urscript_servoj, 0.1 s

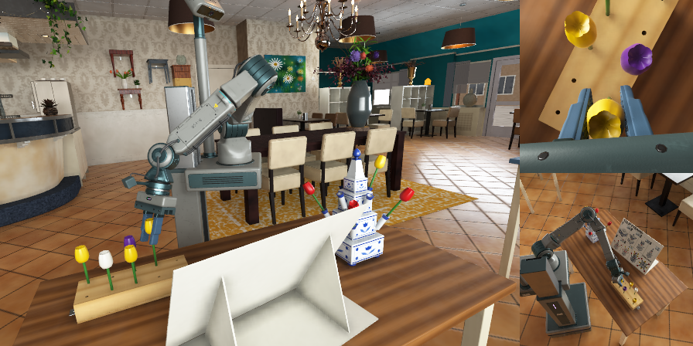R joints 66 62 -57 113 -85 -38 -59, -132 -507 139, -19 -30 -93, -85 52 1, 28. Torso joints 586. Base. Camera 184 -1215 487, -2 97 -24, 100 1 -4
servoj([1.1499, 1.0864, -1.0017, 1.9700, -1.4909, -0.6598, -1.0290])
rq_move(191)
set_torso([0.586])
set_base([0.000, 0.000, 0.0000])

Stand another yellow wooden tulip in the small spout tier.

servoj([1.0738, 0.9980, -1.0607, 2.0069, -1.6055, -0.6735, -0.9769])
rq_move(209)
set_base([0.000, 0.000, 0.0002])
